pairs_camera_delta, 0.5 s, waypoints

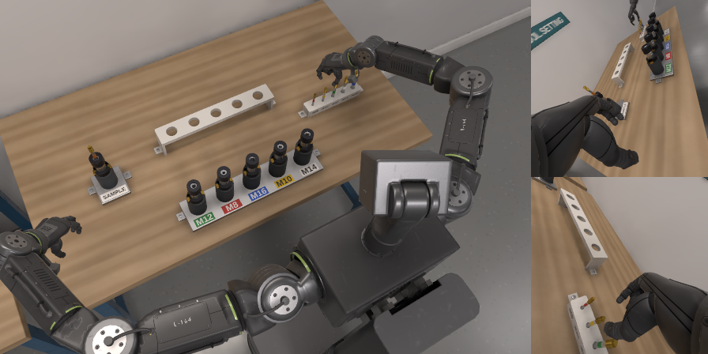R 195 -305 1452, -5 45 89, -85 -48 20, 21, tips 13 16 104, 13 63 105, 6 36 62, -9 34 55, -17 33 50. L -472 156 1110, -4 46 89, -31 84 -45, 51, tips 13 -8 105, 20 -71 105, 5 -71 106, -8 -34 56, -18 -33 50. Base. Camera 1284, 5 -45 -89

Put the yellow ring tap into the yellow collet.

R: position x=+0 y=+2 z=+4 rotation rx=+0.1 ry=-0.2 rz=-0.1 grip=-1 thumb thumb_x=+0 thumb_y=+0 thumb_z=+1 index index_x=+0 index_y=+0 index_z=+0 middle middle_x=+0 middle_y=+0 middle_z=+0 ring ring_x=+0 ring_y=+0 ring_z=+0 little little_x=-1 little_y=+0 little_z=+0 | L: position x=-4 y=+2 z=-1 rotation rx=+0.1 ry=-0.8 rz=-0.9 grip=+1 thumb thumb_x=+0 thumb_y=+0 thumb_z=+0 index index_x=+0 index_y=+0 index_z=+0 middle middle_x=+0 middle_y=+0 middle_z=+0 ring ring_x=+0 ring_y=+0 ring_z=-1 little little_x=+0 little_y=+0 little_z=-1 | base forward=+0 left=+0 turn_left=+0.0
